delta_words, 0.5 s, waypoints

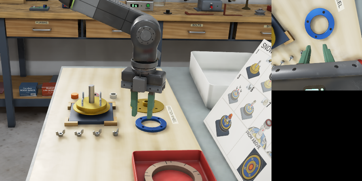R 33 425 906, 0 100 0, 95 0 -30, 32. Base. Camera 500, 1 37 93, 100 -4 0

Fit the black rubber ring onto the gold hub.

R left 25 away 194 ccw 22 B500500500
